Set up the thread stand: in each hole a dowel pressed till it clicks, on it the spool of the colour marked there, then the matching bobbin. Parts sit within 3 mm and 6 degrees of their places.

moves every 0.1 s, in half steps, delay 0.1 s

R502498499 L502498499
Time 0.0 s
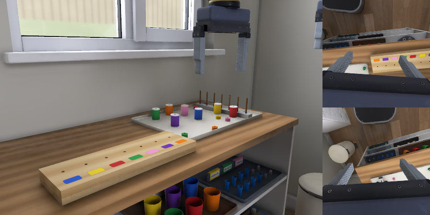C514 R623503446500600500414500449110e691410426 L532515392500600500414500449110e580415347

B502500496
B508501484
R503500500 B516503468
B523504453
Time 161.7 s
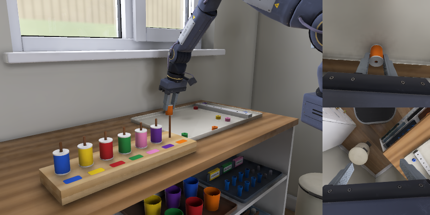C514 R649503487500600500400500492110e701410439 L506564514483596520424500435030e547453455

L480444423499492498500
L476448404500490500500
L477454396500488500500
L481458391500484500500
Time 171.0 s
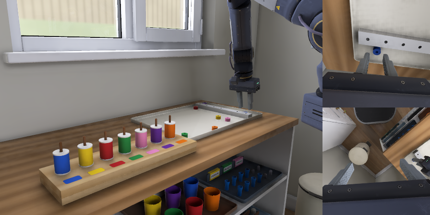C514 R649503486500600500400500492110e701410439 L587565515518597518428500570031e556448459

L502500499500500500500
L502498499
hold
L500500497
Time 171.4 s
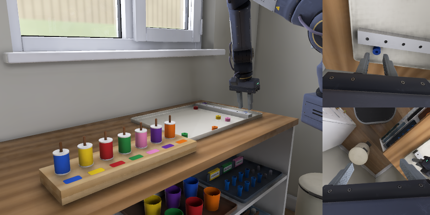C514 R649503486500600500400500492110e701410439 L588565515518597519428500570031e556448459

L500510497
L502520499
L502520499
L502516499500500500486
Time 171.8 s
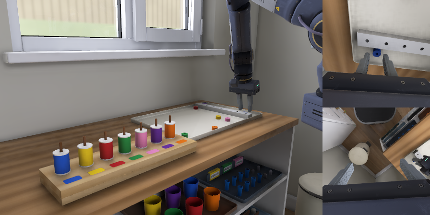C514 R649503486500600500400500492110e701410439 L588568515518597518428500570031e556449461

L502512499
L500508500
hold
L500500497
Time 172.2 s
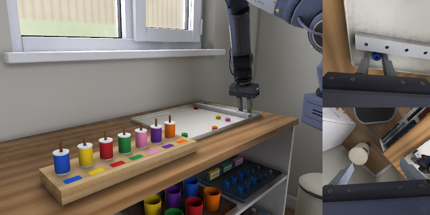C514 R649503486500600500400500492110e701410439 L588571515518597518428500570021e556452462

hold
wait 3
L500478497500500500496
L495454493500498500500
L481432480501490502500
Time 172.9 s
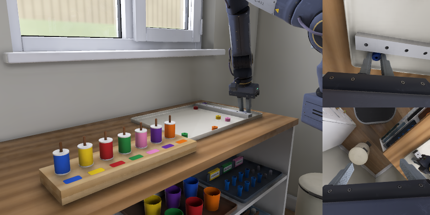C514 R649503487500600500400500492110e701410439 L587570515518597518428500570020e556451461

L462430461500480500500
L442442443500472500500
L431460431500466500500
L425476426500462500500
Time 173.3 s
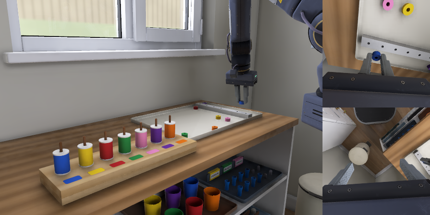C514 R649503486500600500400500492110e701410439 L580556508515597521420500560020e554439449

L424484424500462500500
L423488422500462500500
L423488422500460500500
L423488422500460500500
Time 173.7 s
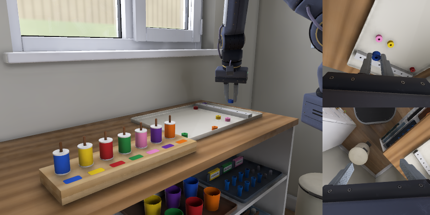C514 R649503486500600500400500492110e701410439 L562552490508596525405500533020e552429432

L424488424500462500500
L424488424498462501500
L422486425498462501500
L424486424500464500500
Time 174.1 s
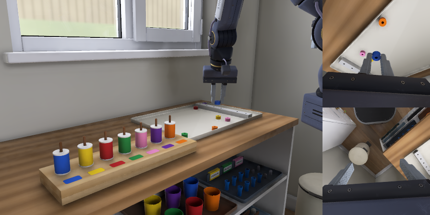C514 R649503486500600500400500492110e701410439 L547550476502597526400500508020e552426422

L424488424500462500500
L424488424500462500500
L423488422500462500500
L424488421500462500500
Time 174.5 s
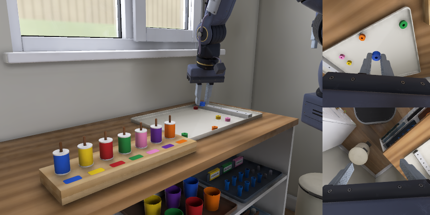C514 R649503486500600500400500492110e701410439 L531548460495597526402500480020e552423411

L422486421500462500500
L425486423500462500500
L424488421498462501500
L424488421500462503500
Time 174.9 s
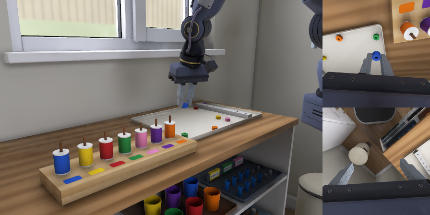C514 R649503486500600500400500492110e701410439 L513545442488597523413501451020e552422402

L424488421500462500500
L423488420500460500500
L424488421500462500500e485512479
L424488421498462501500
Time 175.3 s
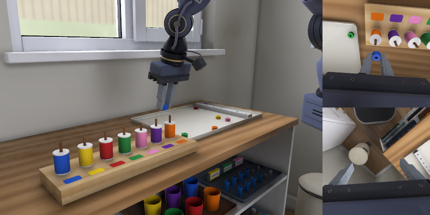C514 R649503486500600500400500492110e701410439 L498543428483597519428501431020e551423399

L423486420498462501500
L423488420500460500500
L426488420501462502500
L426488420501462502500
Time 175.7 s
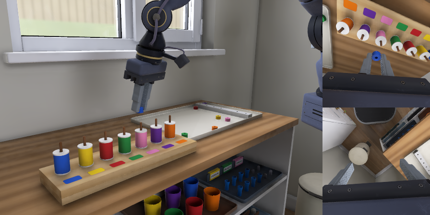C514 R649503486500600500400500492110e701410439 L482541411478597513450501414020e547427396

L423486420498462501500
L424486421498462501500
L426488420498462501500
L430490422500462500500
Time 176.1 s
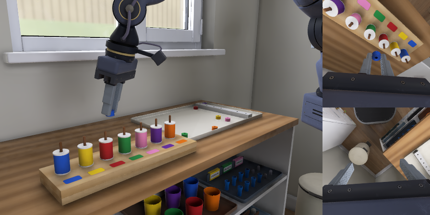C514 R649503486500600500400500492110e701410439 L466539395475597507475500403020e541433394

L435492426501464502500
L445498436501468502500
L457504450498474501500
L470508465498482501500
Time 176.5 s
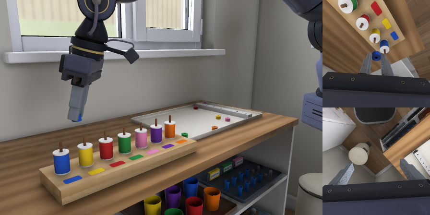C514 R649503486500600500400500492110e701410439 L452538379474597501501501400020e534442391

L478510476498490501500
L485508486
L494506495500498500500
L499502498
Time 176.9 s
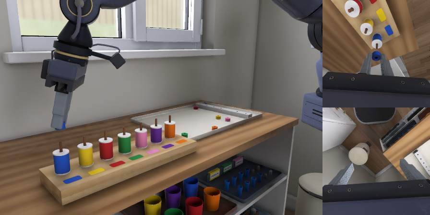C514 R649503486500600500400500492110e701410439 L447540374474597497510500400020e530448390

hold
hold
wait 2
L502516499
L503530498
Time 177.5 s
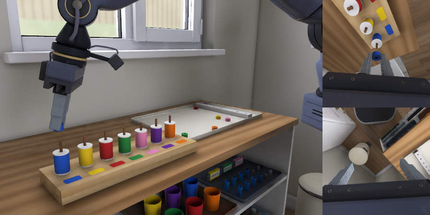C514 R649503486500600500400500492110e701410439 L446541374475597497510500401020e530449390

L503532498
L502520499
L503518500
L503518500
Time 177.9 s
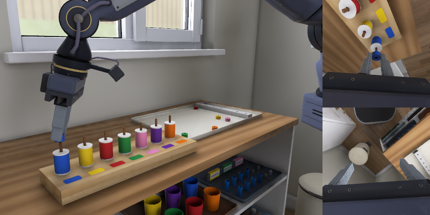C514 R649503486500600500400500492110e701410439 L446547373475597497510500401020e529452390

L503522500
L502522499
L502516499
L502508499
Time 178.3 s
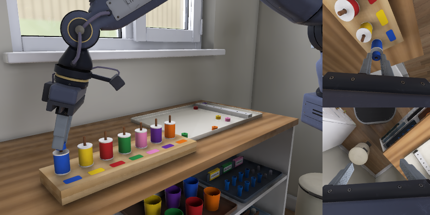C514 R649503486500600500400500492110e701410439 L446551374475597497510500401020e527455390

hold
hold
L502500499500500500511
hold
hold
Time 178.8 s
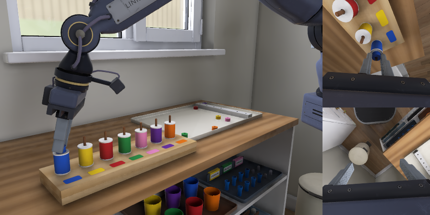C514 R649503486500600500400500492110e701410439 L446552374474597497510500401020e527455390

hold
hold
hold
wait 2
L502474499
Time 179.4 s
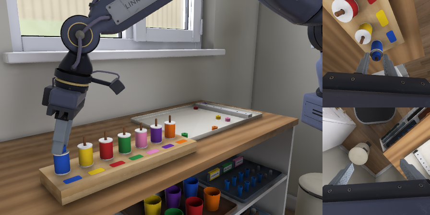C514 R649503486500600500400500492110e701410439 L446553374474597497510500401031e527455390

L504448502
L518428514501504502500
L533426533500506500500e536436509
L552446556500510500500
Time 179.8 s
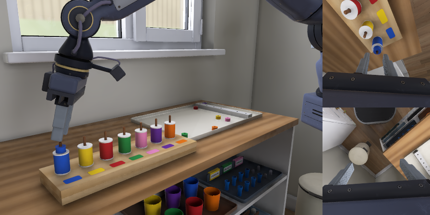C514 R649503486500600500400500492110e701410439 L447544375474597498509500400031e530449391

L568474574500512500500
L577496588502516499500
L577508588502516499500
L579514586500516500500
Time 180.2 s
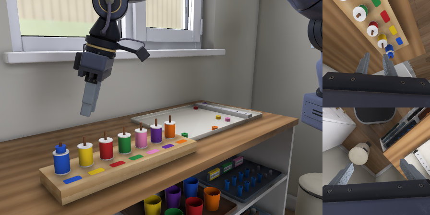C514 R649503486500600500400500492110e701410439 L460537390474596500501500400031e539435396

L578514585500516500500
L578514585500518500500
L577514588502520499500
L576514586500520500500
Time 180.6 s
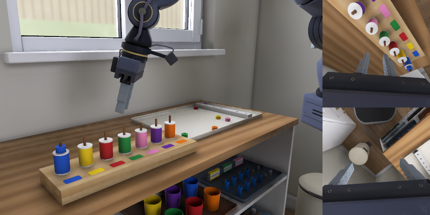C514 R649503486500600500400500492110e701410439 L478541410474596504487500401031e547427403

L579514586500520500500
L579514586500520500500
L579514586502522499500
L578514585500522497500
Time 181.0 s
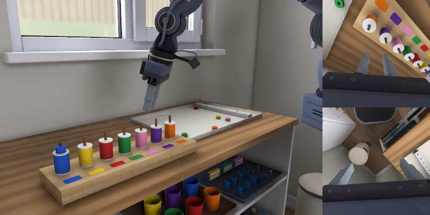C514 R649503486500600500400500492110e701410439 L492544427474596507474500403031e551424408

L580514588499524498500
L578514585500522500500
L580516588500524500500
L578514585500524500500
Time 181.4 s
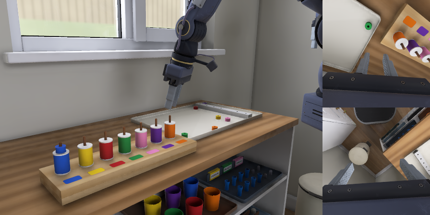C514 R649503486500600500400500492110e701410439 L508547445476597511458500409031e554423417

L579514586500526500500
L578514585500526500500
L580514588502528499500
L580514588502528499500
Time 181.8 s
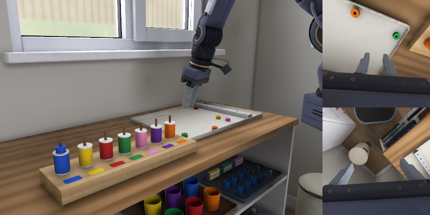C514 R649503486500600500400500492110e701410439 L525551466479597515441500420031e560424433

L579514586501528502500
L581516587501530502500
L579516584500528500500
L575520577500526500500
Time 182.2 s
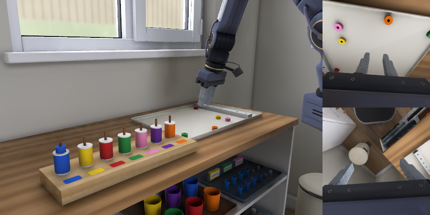C514 R649503487500600500400500492110e701410439 L540554482482596519427500432031e566426443

L568526567500526500500
L554532552502522499500
L536534533502514499500
L521530519
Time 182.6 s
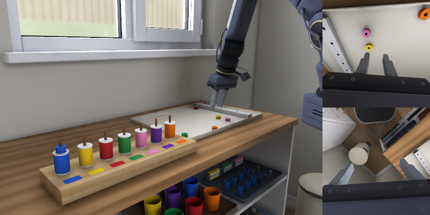C514 R649503487500600500400500492110e701410439 L553560497486597522416500446031e571431455

L508520511500502500500
L501510504
L498504501
hold
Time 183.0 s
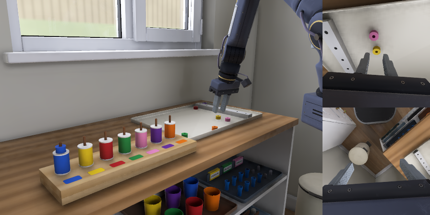C514 R649503486500600500400500492110e701410439 L556565500487597522414500449031e572435460

hold
hold
L502510499
L502520499
L502522499
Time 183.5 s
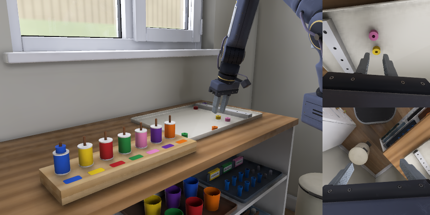C514 R649503486500600500400500492110e701410439 L555566501487597522414500449031e572436461

L502516499501502502486
L502512499
L502510499500500500500
hold
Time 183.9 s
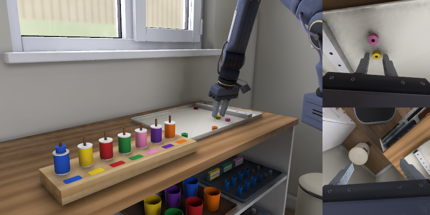C514 R649503486500600500400500492110e701410439 L556570501486596522414500449031e573440464

L500500497
hold
hold
hold
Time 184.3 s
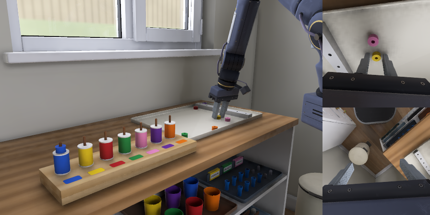C514 R649503486500600500400500492110e701410439 L556571501487597522414500449022e573440464

hold
L493478490500498500500
L485460479500494500496
L466452456500488500500
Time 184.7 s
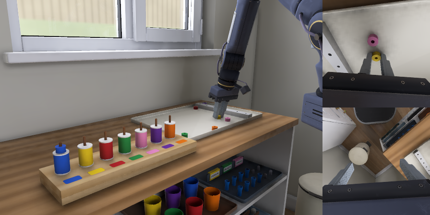C514 R649503487500600500400500492110e701410439 L554568500486597522415500448020e572436461

L448458437500484500500
L434464422500480500500
L430472415500476500500
L429476413500476500500
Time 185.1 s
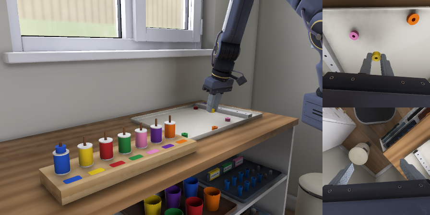C514 R649503486500600500400500492110e701410439 L545561488484597521420500439020e566431451

L426478413500476500500
L425478411500476500500
L427480412500474500500
L429480413498476501500e465490424
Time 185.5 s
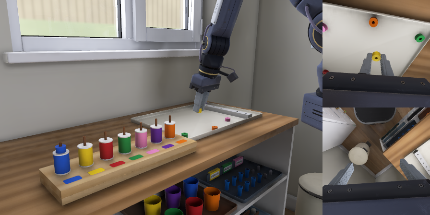C514 R649503486500600500400500492110e701410439 L529556470481597518432500426020e558427436

L429478413498476501500
L426476410501476502500
L426478410501476502500
L429480413500476500500
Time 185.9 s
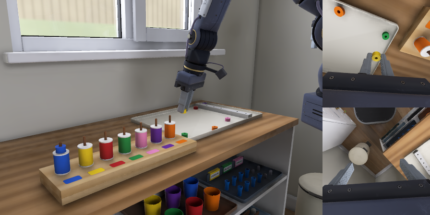C514 R649503486500600500400500492110e701410439 L514552452478597514446500416020e552425420

L429480413500476500500
L427478412500476500500
L426478410500476500500
L426478410500474500500
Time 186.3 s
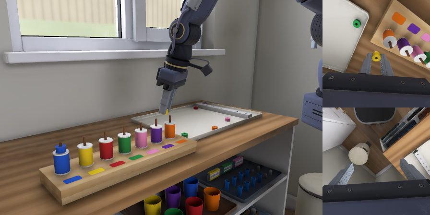C514 R649503486500600500400500492110e701410439 L497548431476597510464500407020e549425405

L429478411498476501500
L427478412500476503500
L429480411501476502500
L429480411500476500500
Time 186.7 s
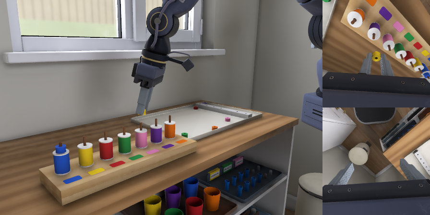C514 R649503486500600500400500492110e701410439 L483544415474597506478500402020e547427400

L429478411500476500500
L431480414498476501500
L436484418498476501500
L443488427500480500500
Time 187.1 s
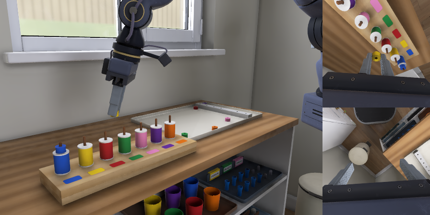C514 R649503486500600500400500492110e701410439 L466540395474597500498500400020e541433394

L454496439501484502500
L469504456500488503500
L479510473498492501500
L488508486
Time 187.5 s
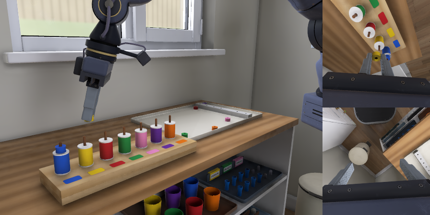C514 R649503486500600500400500492110e701410439 L458539384474596498508500400020e538438392

L494504495
L499502498
hold
hold
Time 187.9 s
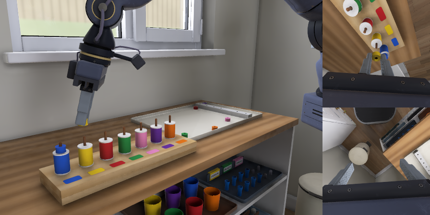C514 R649503486500600500400500492110e701410439 L456541382474596497510500400020e536440391

hold
L502514499
L502528499
L502530499e489518488
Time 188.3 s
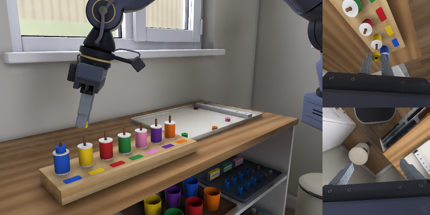C514 R649503486500600500400500492110e701410439 L456543382474597497510500400020e535441391

L503520498e492514489
L503518498e494512495
L503518500e492514499
L503522500e490514500
